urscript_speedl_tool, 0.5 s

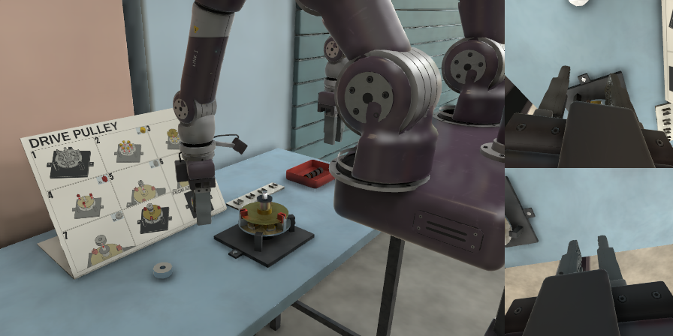R 210 308 1008, -1 100 0, 67 1 74, 25. L -103 388 746, 2 100 0, -25 0 97, 49. Base. Camera 1344, 0 36 93, 100 0 0

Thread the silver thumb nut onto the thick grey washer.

speedl(in_tool([0.000, -0.001, 0.000, 0.00, 0.00, 0.00]), a=5) # right
rq_move(188) # right
speedl(in_tool([0.161, -0.050, 0.086, -0.01, 0.00, -1.05]), a=5) # left
rq_move(123) # left
set_base([0.000, 0.000, 0.000])
